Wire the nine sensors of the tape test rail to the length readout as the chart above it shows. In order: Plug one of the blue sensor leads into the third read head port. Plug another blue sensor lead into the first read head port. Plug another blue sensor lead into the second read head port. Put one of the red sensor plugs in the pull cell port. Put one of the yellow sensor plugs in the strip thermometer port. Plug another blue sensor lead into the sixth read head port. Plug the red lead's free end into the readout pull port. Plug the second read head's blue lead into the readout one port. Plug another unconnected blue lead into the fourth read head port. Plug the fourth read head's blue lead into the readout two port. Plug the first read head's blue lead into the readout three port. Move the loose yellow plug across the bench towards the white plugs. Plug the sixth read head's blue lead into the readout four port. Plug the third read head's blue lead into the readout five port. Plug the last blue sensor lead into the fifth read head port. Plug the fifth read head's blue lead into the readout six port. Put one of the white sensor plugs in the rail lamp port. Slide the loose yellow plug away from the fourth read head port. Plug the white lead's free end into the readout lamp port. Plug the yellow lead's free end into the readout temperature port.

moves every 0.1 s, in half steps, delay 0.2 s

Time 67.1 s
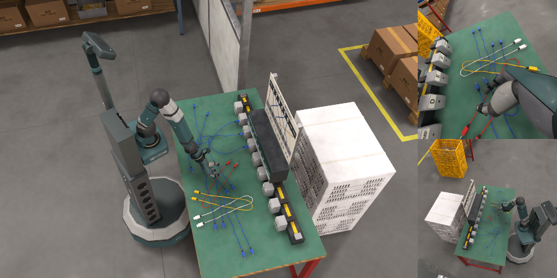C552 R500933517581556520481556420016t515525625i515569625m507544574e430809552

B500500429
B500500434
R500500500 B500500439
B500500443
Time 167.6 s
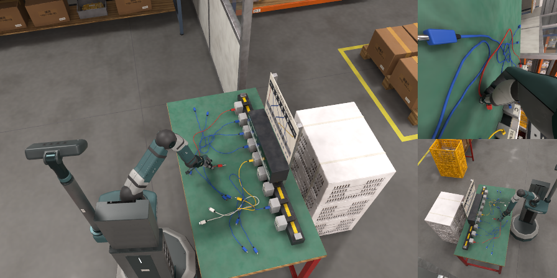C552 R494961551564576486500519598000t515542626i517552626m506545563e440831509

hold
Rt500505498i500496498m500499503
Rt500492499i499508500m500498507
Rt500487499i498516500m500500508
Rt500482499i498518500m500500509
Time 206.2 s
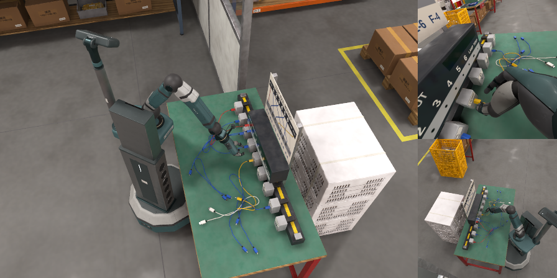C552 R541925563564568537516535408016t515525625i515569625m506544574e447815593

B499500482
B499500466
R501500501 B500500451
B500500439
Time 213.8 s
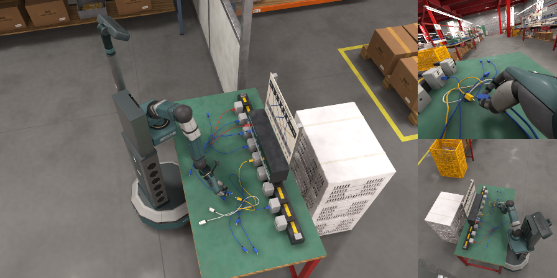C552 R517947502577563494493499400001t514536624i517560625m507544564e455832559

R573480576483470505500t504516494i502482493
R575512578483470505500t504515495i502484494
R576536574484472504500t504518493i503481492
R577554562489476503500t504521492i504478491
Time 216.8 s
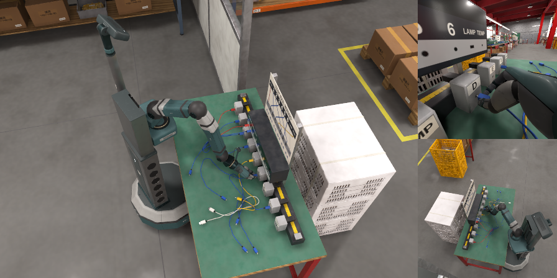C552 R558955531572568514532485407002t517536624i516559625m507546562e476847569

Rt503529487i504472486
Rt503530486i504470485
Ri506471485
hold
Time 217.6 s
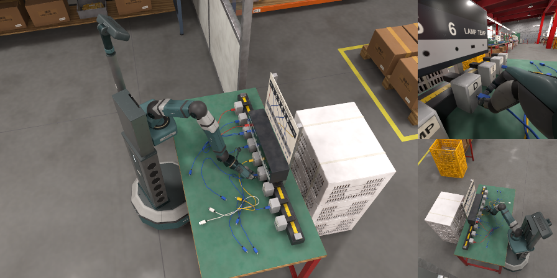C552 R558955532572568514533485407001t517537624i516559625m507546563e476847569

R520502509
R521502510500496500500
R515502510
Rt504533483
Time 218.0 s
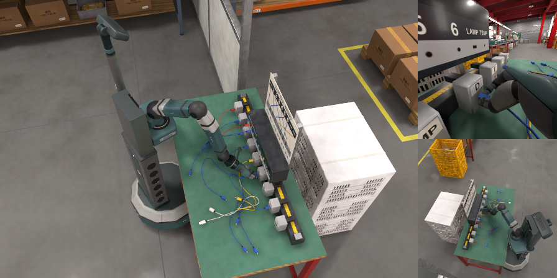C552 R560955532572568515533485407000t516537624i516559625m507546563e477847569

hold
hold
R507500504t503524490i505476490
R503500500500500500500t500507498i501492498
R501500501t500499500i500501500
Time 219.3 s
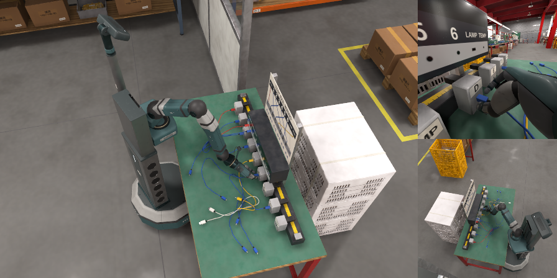C552 R555950531572568513531485406015t516527624i515569625m507544570e473841570

R465456495500504500500m500500502
R476470498m500500502
R484480498500502500500
R493490498
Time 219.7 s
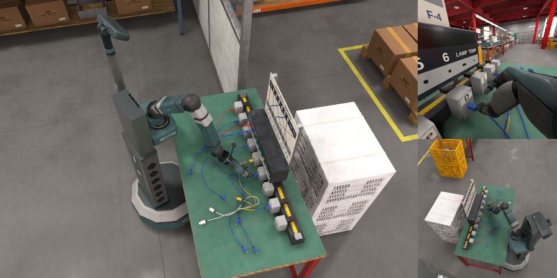C552 R547941530573568511528485405014t516526624i516567625m507544572e466832571

R496494498m499499501
hold
hold
hold
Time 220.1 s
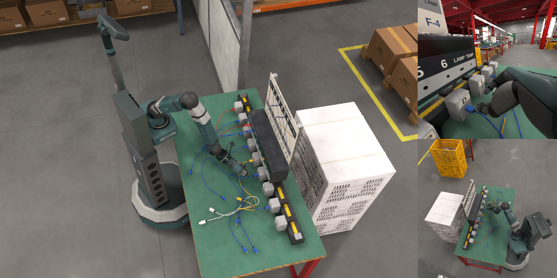C552 R546939529573568510527485405014t516526624i516567625m506544574e465831572

R479498490503506500500t500498500i500502500
R452496479504510499500
R427494467506516497500
R410496459509522497500
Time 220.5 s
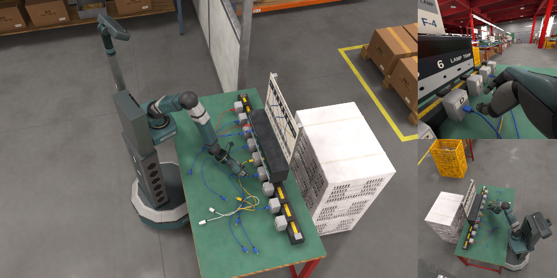C552 R541939527573567509524486404016t515525624i516568625m506543574e463830571

R402498456511524497500
R401500454509524497500
R401502454509526497500
R401506451510528496500
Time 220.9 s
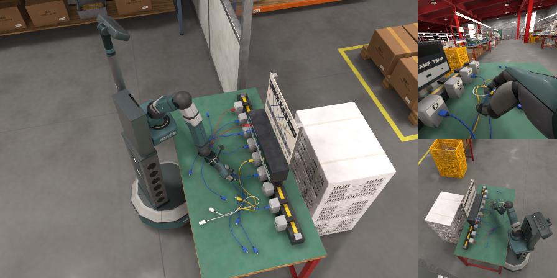C552 R520938517576565499505493400016t515524624i516569625m506543574e455826567

R402516453509528497500
R407528458507526496500
R436546470506518497500
R464556482501510499500
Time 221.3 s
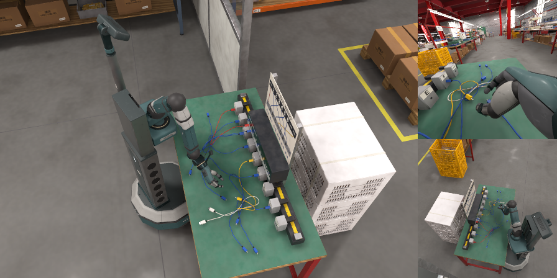C552 R503941508577564491488499401017t515524624i516569625m506543574e448826561

R486550491
R493534496
R496518498
R499510499
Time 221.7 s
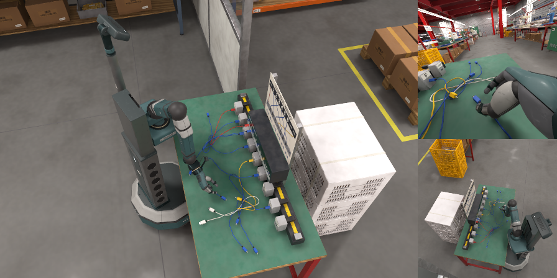C552 R498951506577563488484500401017t515524624i516569625m506543574e451833554

hold
hold
hold
R516506488501498501500
R532512475
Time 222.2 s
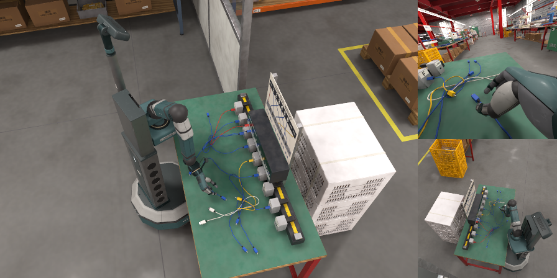C552 R498952505577563487484500401017t515524624i516569625m506543574e451835553

R543518467501496501500
R542522465
R530526474499498501500
R516530488
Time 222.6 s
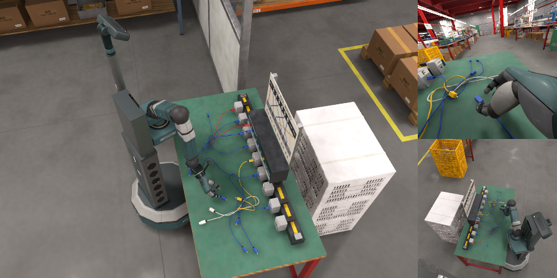C552 R505955500576564490486500401017t515524624i516569625m506543574e455839551

R506526494
R501520499500500500500
R500512500
R499506501
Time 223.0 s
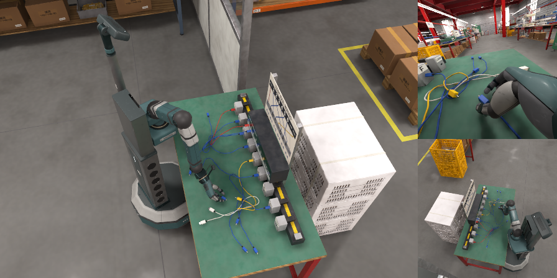C552 R508961498576564490487500401017t515524624i516569625m506543574e457844549

R500502500
Rt499500501
hold
Rt500502500i500498500
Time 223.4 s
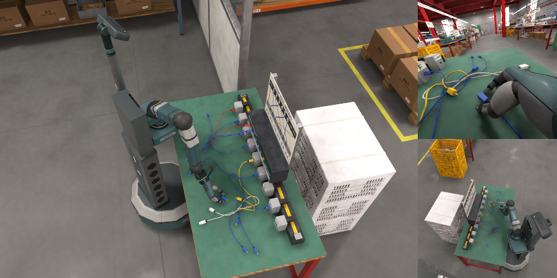C552 R508962498576564490487500401015t516525624i515568625m506543574e457845548

Rt499500500i499500500
R499502499
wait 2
Rt499505500i500496500
hold
Rt499505500
Rt499505500i500496500
Rt499505500i500496500
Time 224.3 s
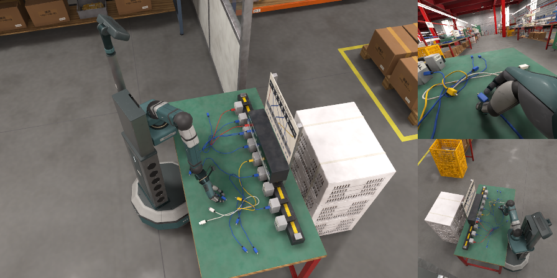C552 R508962498576564490487500401010t516529625i516565625m506543574e457845548

Rt499505500i500496500
Rt498505500i500495500
Rt499501500i500499500
Rt500512496i502488496m500500499
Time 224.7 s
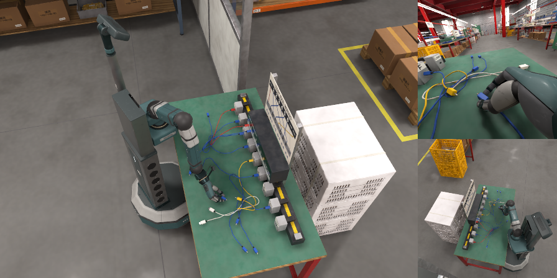C552 R508962498576564490487500401005t517533625i516562626m506543574e457845548

Rt501524490i504477490m501500497
Rt503532484i506470484
Rt501524489i503476489m500500497
Rt501515494i502483493m500500497
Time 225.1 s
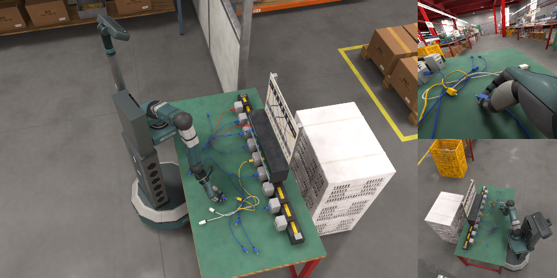C552 R508962498576564490487500401000t517537624i517559625m507543572e457845548

Rt500511496i501487495m500500497
Rm500500497
Rt501512496m500500497
hold
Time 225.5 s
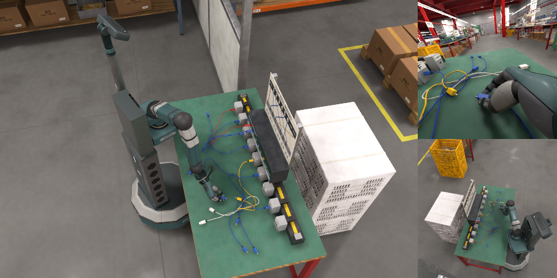C552 R508962498576564490487500401000t516536623i516559625m507543568e457845548

Rt502516494i503484494m500500497
Rt501512496i502488496m500500497
hold
Rm500501498
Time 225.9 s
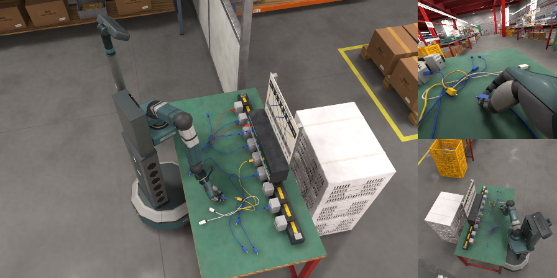C552 R508962498576564490487500401000t517536624i516559625m507544565e457845548

R500498500
R500478500
R501452501
R503424509
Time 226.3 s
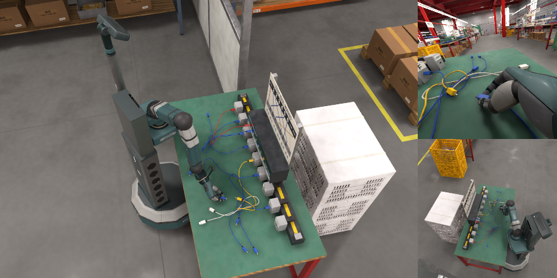C552 R508960498576564490487500401001t516536624i516559625m507544563e457844549

R507406519503498500500
R513408540507496499500
R523422564513494496500t501512496i502487496m500501500
R529444583516492496500t502516495i503484494
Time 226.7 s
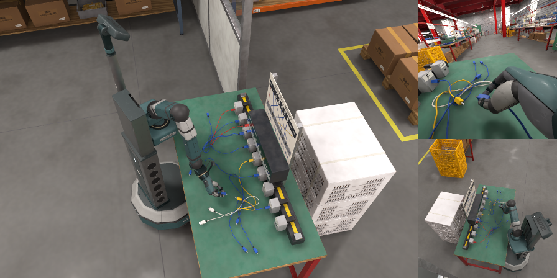C552 R509945500576564491488501401000t516536623i516559625m507544563e451829559

R535460594517490495500t502519493i504481492
R538474600518490496500t502521491i504479490
R538480603518488496500t502524489i503476488
R539482604518488499500t504527487i503474486
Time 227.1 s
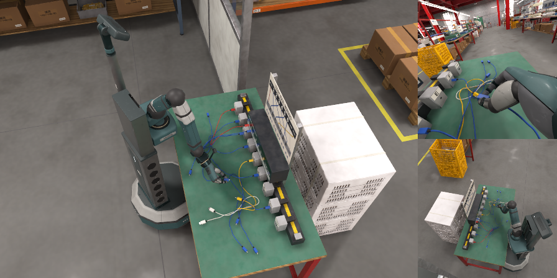C552 R514934518578562502493512401000t517537624i519558625m507545563e448819572

R539484604518488499500t505529486i504473486
R540484605518488499500
R540486605517486500500
R540484605518486502500
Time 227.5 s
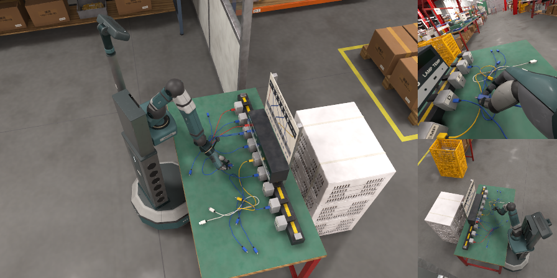C552 R522930542578560518502527404000t516538623i517557624m507545563e447814583

R537484605517486503500
R539482607517486503500
R542480604517486503500
R556486590514486503500
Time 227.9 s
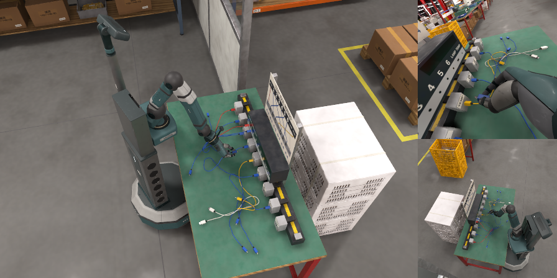C552 R528927561575559531509537407000t516538623i517557624m507545563e445810592

R568498574510486504500
R565508548506490503500
R553512527503494500500
R535510513501496499500
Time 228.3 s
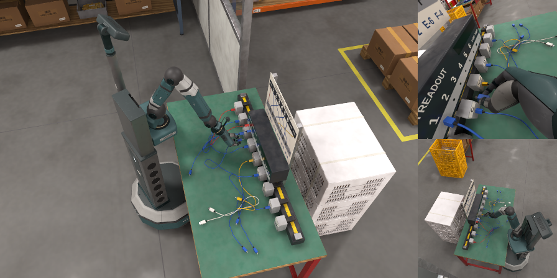C552 R539925578570558542516545412000t516538623i517558624m507545563e449811596

R520506506t505526488i505474487
R511502503t504519492i503480491m500500499
Rt504512496i502488496
R503500500t502512496
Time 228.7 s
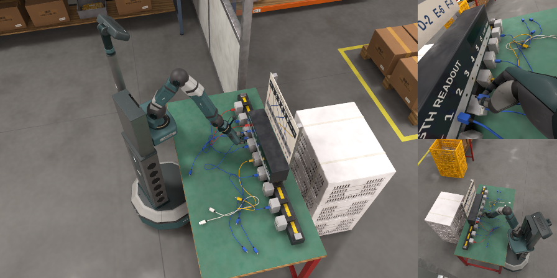C552 R545927581569557544518545413000t517537624i516558624m507545563e453813596

hold
hold
hold
R508496500494490508500
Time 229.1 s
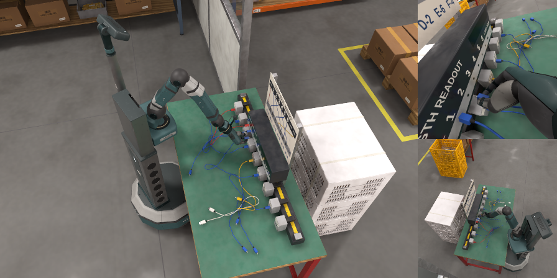C552 R546927581569557545519545413002t518536624i516559625m507545562e453814596

R518494502488482517500
R523496503493486513500
R520500503
R517500503
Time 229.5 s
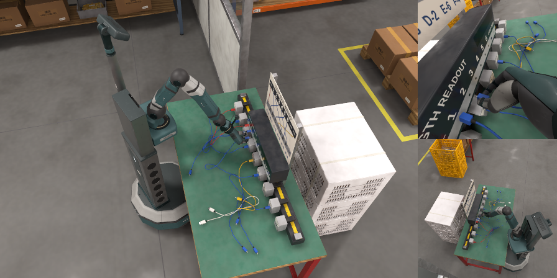C552 R548926581561564547522542412002t518536624i516559625m507545562e454814596

R516498502
R513498502
R510498504501500501500
R508500503t501517494i502484494m500500501
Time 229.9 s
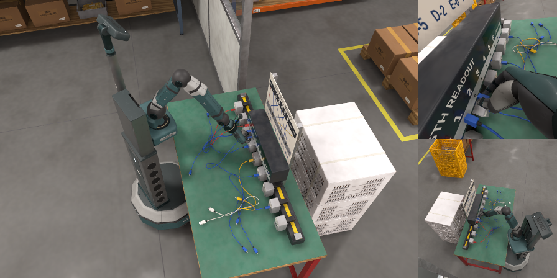C552 R551926582560564547523543413002t518536624i516559625m507545562e455815596

Rt501520492i503481492
Rt502523491i504478490
R504500502t503526489i505475488
Rt503528487i505472486
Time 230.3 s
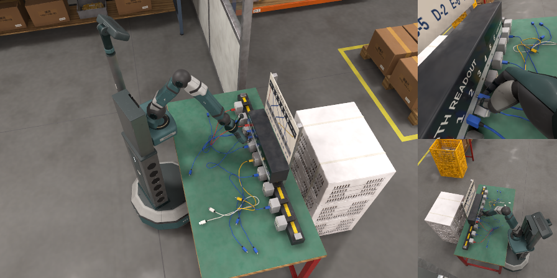C552 R552926582560564548522544413001t517536624i516559625m507545563e456815596

Rt503529486i505471485
Rt504529486
Rt504531485i506469484
R508500503t504532484i507468483
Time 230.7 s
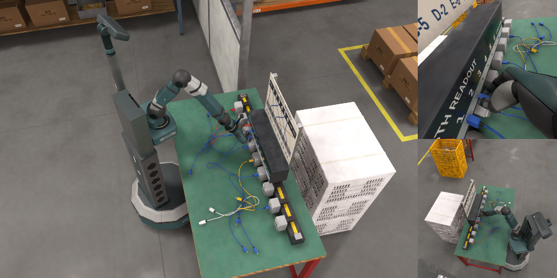C552 R552926582560564548522544413000t517537624i516559625m507545563e456815596

R511500506499498499500i507468482
R514500506
R515500507
R517498509
